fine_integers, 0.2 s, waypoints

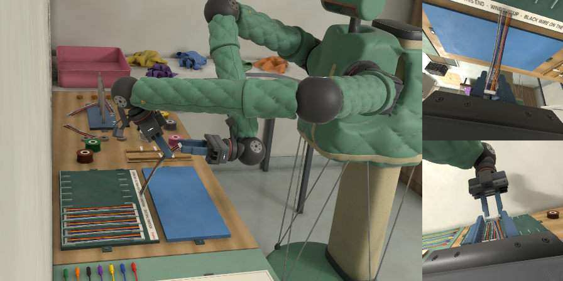R 732 327 958, 99 0 10, 0 -100 0, 39. L 781 326 945, -56 0 -83, 0 -100 0, 26. Base. Camera 1077 1688 1545, -28 -89 -37, -96 26 9
73239,32664,95772,21042,42,23319,3869,78108,32647,94537,30040,47,-9180,2604,0,0,0

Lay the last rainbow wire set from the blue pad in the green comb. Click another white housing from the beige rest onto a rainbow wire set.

72300,32620,97223,21036,18,23330,3869,78114,32735,94523,30060,63,-9136,0,5,-11,-7
